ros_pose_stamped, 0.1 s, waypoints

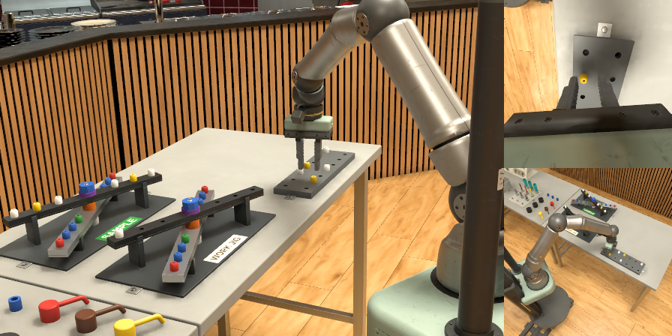R 592 -65 866, 0 1 -100, 79 61 0, 30. Base. Camera -646 965 1422, 78 -54 -33, -58 -81 -4
pose: {position: {x: 0.5923, y: -0.0653, z: 0.8659}, orientation: {x: -0.440, y: -0.898, z: -0.002, w: 0.002}}
gripper: {position: 0.0300}
base: {forward: 0.0000, left: 0.0000, turn_left: 0.000}

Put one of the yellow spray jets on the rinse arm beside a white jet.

pose: {position: {x: 0.5947, y: -0.0775, z: 0.8545}, orientation: {x: -0.438, y: -0.899, z: 0.002, w: 0.000}}
base: {forward: -0.0002, left: -0.0002, turn_left: 0.000}
